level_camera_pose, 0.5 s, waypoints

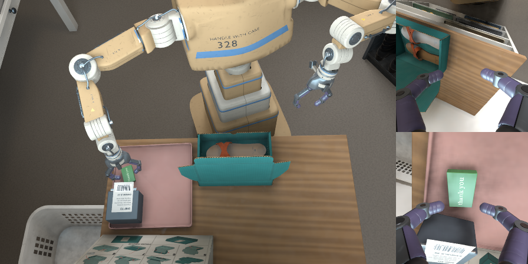R -434 1377 470, 7 97 -22, 95 0 31, 55, tips 0 -36 135, 0 35 135. L 253 1200 644, -28 93 -25, 91 34 23, 58, tips 0 37 136, 0 -38 138. Base. Camera 2155, -10 90 42, 99 11 0
R391844367507597478595500531055t500500500i500500500 L563800411472593475591534523058t500500500i500500500 B500500500

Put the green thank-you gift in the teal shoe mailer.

R392851367505598483595500531054 Lt500499500
